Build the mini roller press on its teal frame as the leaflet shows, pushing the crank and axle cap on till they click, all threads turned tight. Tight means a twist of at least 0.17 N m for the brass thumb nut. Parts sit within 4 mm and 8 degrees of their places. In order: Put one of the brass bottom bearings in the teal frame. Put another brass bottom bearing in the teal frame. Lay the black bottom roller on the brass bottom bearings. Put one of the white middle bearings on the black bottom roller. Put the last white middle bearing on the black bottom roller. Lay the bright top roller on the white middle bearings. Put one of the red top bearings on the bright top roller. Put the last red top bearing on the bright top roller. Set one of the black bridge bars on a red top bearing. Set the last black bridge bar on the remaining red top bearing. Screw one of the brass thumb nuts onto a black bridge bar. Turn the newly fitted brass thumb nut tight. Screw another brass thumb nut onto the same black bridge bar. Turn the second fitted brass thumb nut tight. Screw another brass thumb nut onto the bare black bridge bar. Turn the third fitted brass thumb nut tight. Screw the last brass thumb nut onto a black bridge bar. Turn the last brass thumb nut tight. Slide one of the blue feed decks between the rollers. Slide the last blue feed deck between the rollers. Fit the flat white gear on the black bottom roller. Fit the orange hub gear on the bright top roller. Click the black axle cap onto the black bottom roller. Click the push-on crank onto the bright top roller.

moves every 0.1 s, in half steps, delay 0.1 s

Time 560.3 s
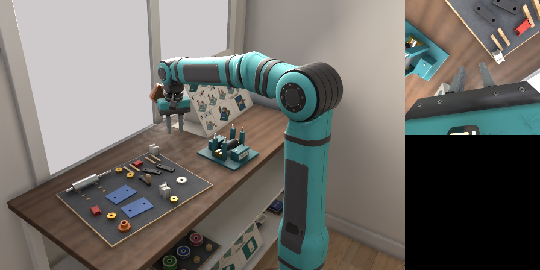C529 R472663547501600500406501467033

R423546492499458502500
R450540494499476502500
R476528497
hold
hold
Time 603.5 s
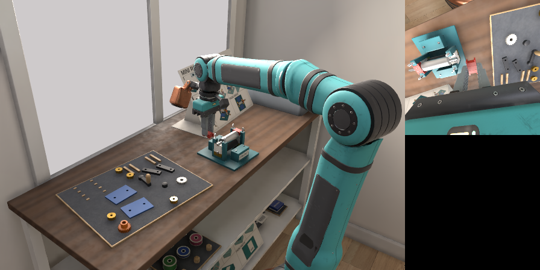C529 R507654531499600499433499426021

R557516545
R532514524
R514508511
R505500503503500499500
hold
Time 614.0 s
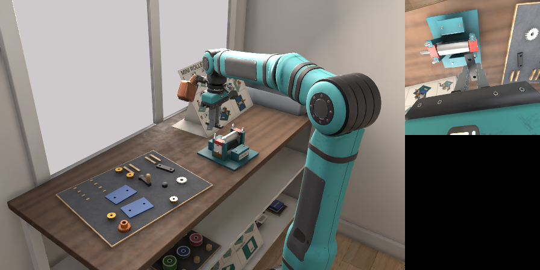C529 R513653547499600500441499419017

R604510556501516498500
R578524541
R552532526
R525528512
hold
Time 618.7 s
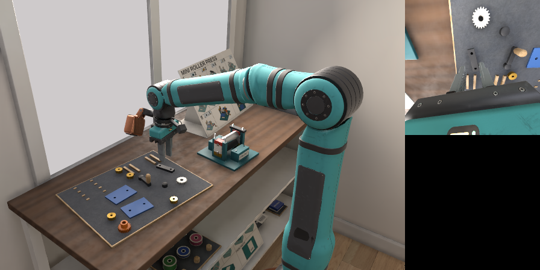C529 R468674519500600500451500413030

hold
hold
R501510498
R501524498
R503534499
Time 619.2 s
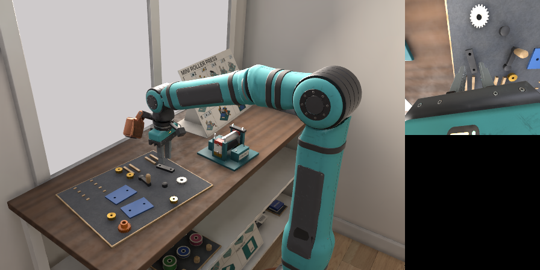C529 R467677519500600500451500413030

R503534499
R503530499
R501526498
R501516498
hold
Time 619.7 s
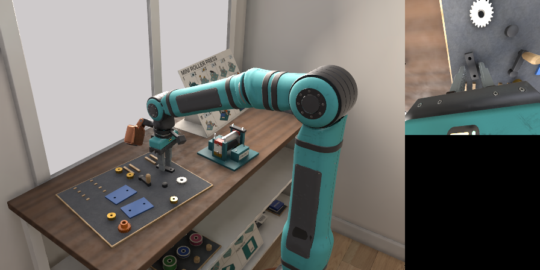C529 R468684519500600500451500413030

hold
R501498498500498500470
hold
hold
hold
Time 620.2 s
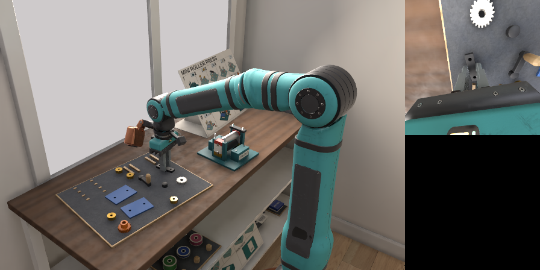C529 R468684519500600500452500412017

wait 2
R506476501500502500500
R514452504
R539428513502506501500
R564418521502508501500
R588418531500512500500
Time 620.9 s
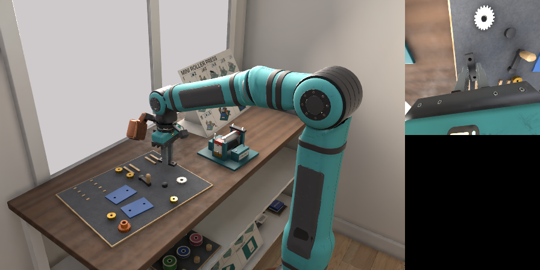C529 R471676520500600500450500413017

R601422537500514500500
R608428541499514497500
R612432543501514498500
R615440542501514498500
R616446543501514498500
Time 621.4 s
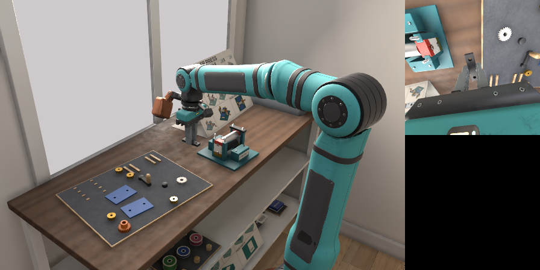C529 R493661529499600499442499419017

R615460542499512497500
R605476539499512497500
R581500529
R556518519501506498500
R530520508
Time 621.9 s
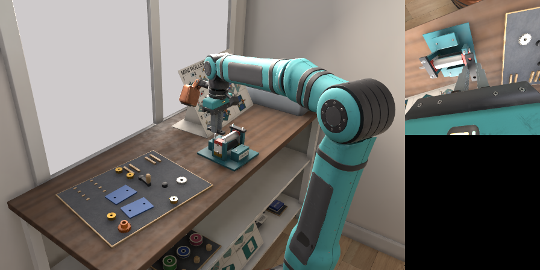C529 R514655537499600499435499424017

hold
hold
hold
R501504498
R503508499
R503512499
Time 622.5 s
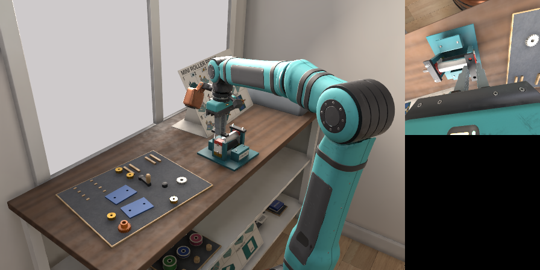C529 R516658538500600499434500425017

R503512499
R501514498
R501518498
R501522498
R501522498
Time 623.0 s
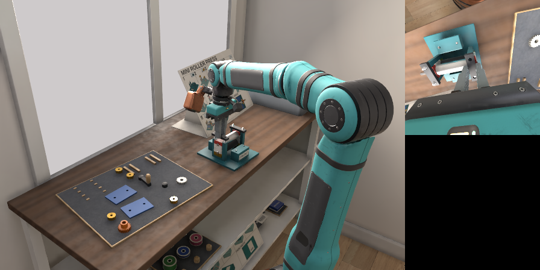C529 R516662538500600499434499425017

R501514498
R501506498
hold
hold
R501500498500500500510
R501500498500500500508
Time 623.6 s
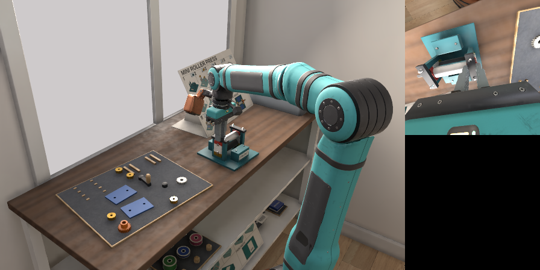C529 R516664538500600499434499425017

hold
hold
R501484498
R501462498
R493446484500498500511
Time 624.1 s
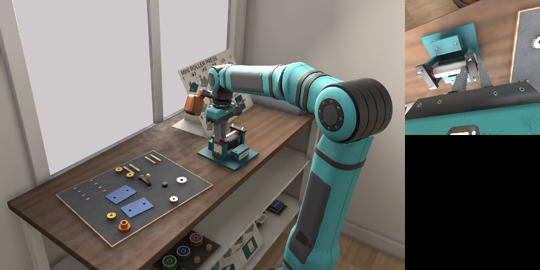C529 R516664538500600499434499425025

R480446463500496500500
R462458434500492500500
R446476406500490500500
R438494389500488500500
R433506382500488500500
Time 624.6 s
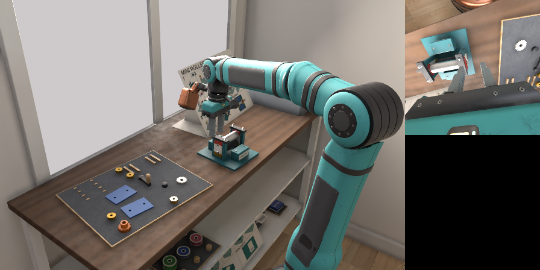C529 R511655529500600500437500422036

R431516381500486500500
R431520381499486502500
R433526382499486502500
R435530383499486502500
R434536384499486502500
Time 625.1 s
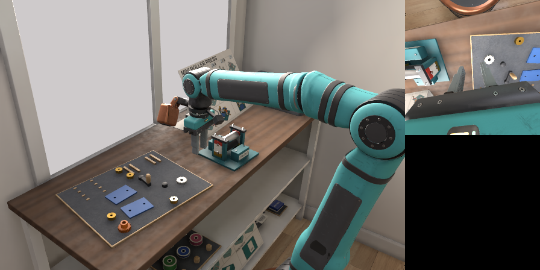C529 R495659502501600500446501416036

R432540386499486502500
R437546391499488502500
R443550399499488502500
R455554418
R467552441498494503500
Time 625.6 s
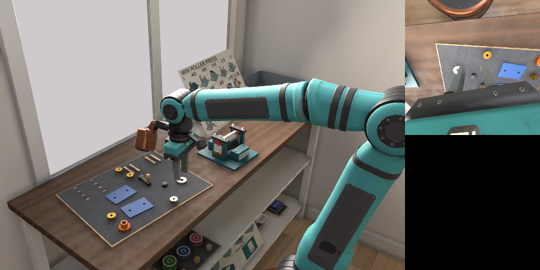C529 R483668481501600501454501411036

R481540466
R491524483
hold
hold
hold
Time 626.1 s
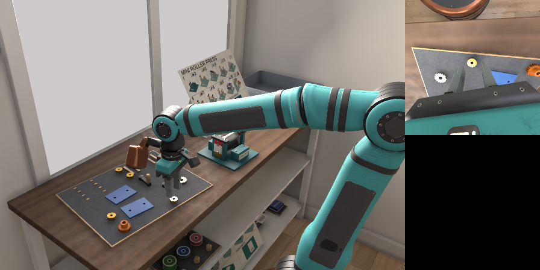C529 R478675473500600500456500410036

hold
hold
R502512501
R502526501
R502534501
R500532500
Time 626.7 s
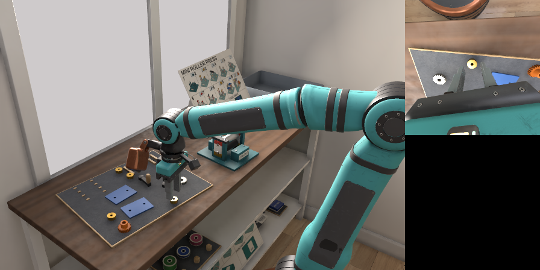C529 R478678473500600500456500410036

R500528500500500500500
R502524501
R503516499
hold
hold
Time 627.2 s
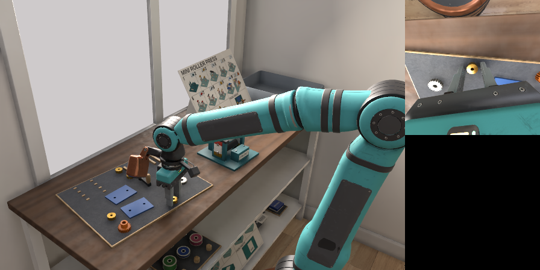C529 R478684473500600500456500410036

R500498500500500500464
hold
hold
hold
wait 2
R505474503
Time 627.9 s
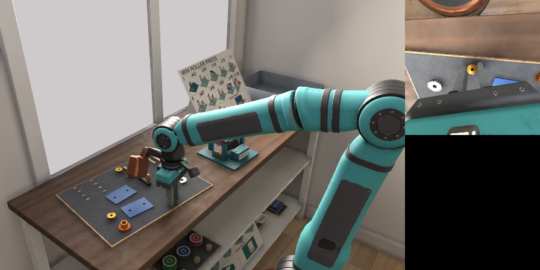C529 R478684473500600500456500410024

R510452511500496500500
R527430532500474500500
R547426558500450500500
R567430588500428500500
R582438606500416500500
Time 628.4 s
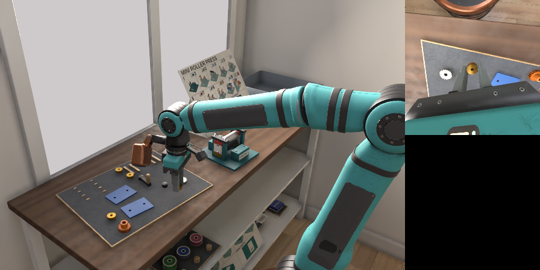C529 R483673480499600500473499404024

R589444617501410498500
R594450620501408498500
R595456623504408498500
R595462623504408498500
R596466624504408498500
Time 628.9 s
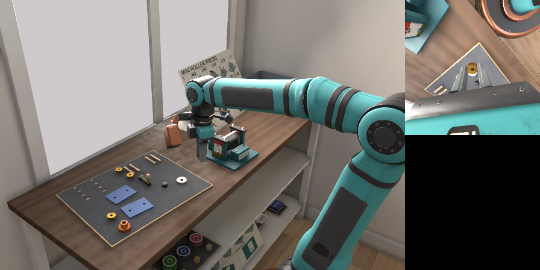C529 R501662504499600499538500408024

R596470624501406498500
R597472627501406498500
R597476627501408498500
R597480627502410497500
R595486623502412497500
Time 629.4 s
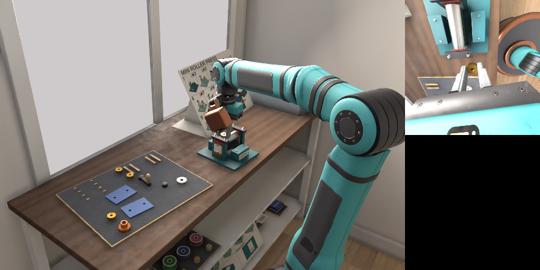C529 R521656531498600499588501453024

R587494612502420497500
R576500596502434497500
R558510571502458497500
R541518549
R523514528
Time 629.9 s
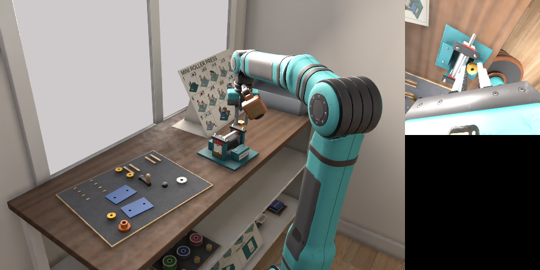C529 R537656553500600499600500501024

R511508513
hold
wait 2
R500502496
R501508494
R501512494
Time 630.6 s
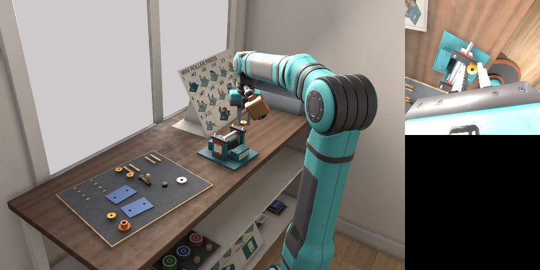C529 R539658555501600500600499502024

R502512497
R501510498
R501510498
R501508498
hold
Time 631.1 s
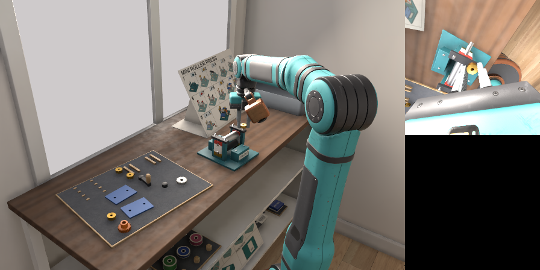C529 R539661555501600500600499502024

hold
R501502498500546500500
R501502498500592500500
R501502498502628501500
R501502498502638501500
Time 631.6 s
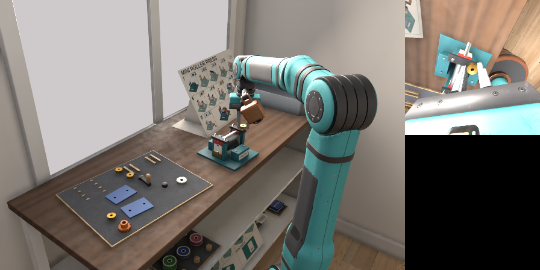C529 R539661555501600500598499480024

R504502498502640501500
R504502498500640500500
R504502498500640500500
R504502498500640500500
R504502498500642500500
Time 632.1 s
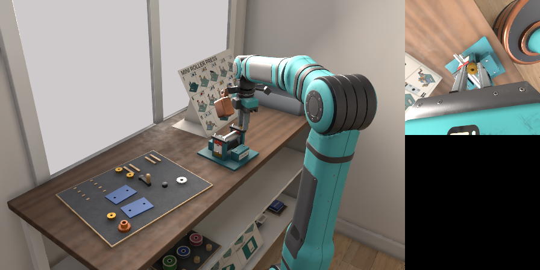C529 R538661555500600500534500406023

R504502498501642498500
R504502498501642498500
R503502495501640498500
R503500495501640498500
R503500495501640498500
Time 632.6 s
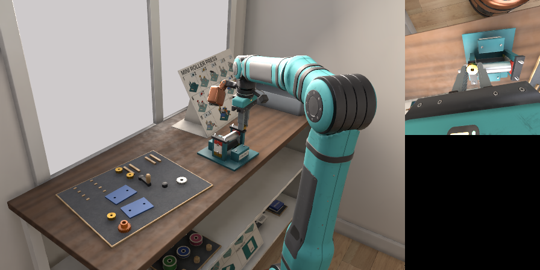C529 R538661555500600500436500423023

R503500495501642498500
R503500495501642498500
R503500495501642498500
R503500495500640500500
R503500495500640500500
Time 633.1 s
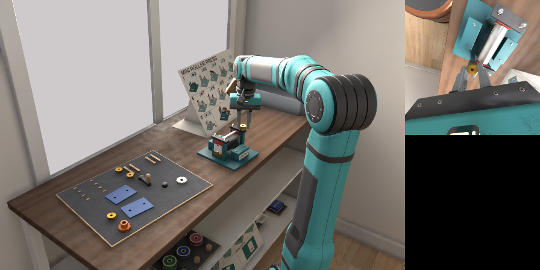C529 R539661555500600500404500527023

R502500497498640499500
R500500496498642499500
R500500496498642499500
R500500496500640500500
R500500496500640500500
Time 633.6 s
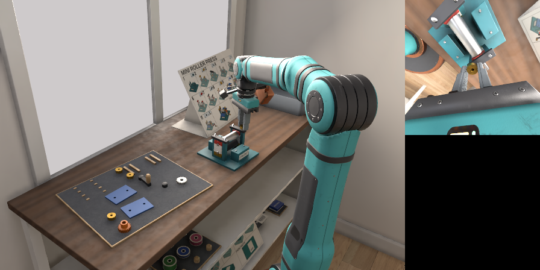C529 R539661555500600500465500594023

R500500496498640499500
R500500496498642499500
R502500497498642499500
R502500497500634500500
R501500498500594500500
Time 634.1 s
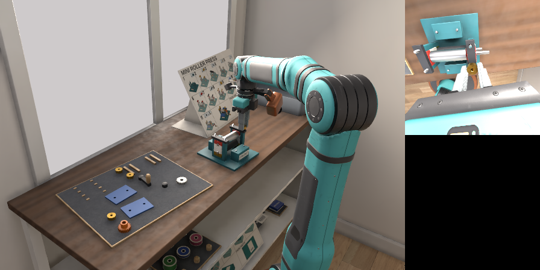C529 R539661555500600500563500578023

R501500498500550500500
hold
hold
hold
R501500498500500500510
